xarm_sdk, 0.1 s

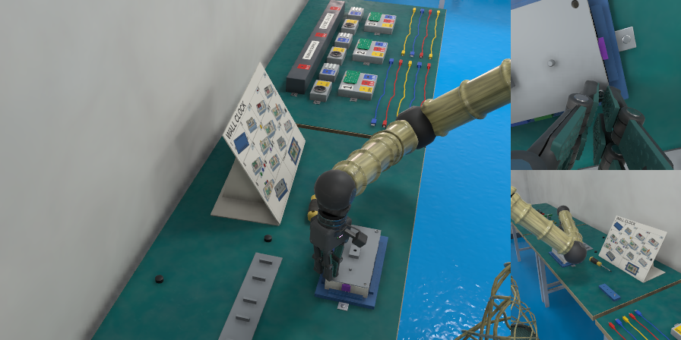R 580 85 63, 1 -1 -100, 57 82 0, 7. Base. Camera 480 1161 1105, 20 -79 -58, -97 -25 0
arm.set_servo_cartesian([579.6, 84.9, 62.9, -179.9, 0.9, 145.5])
arm.set_gripper_position(57)
base.move(0.0, 0.0, 0.0)

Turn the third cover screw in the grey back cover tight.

arm.set_servo_cartesian([574.5, 78.6, 61.7, -180.0, 1.4, 118.0])
arm.set_gripper_position(0)
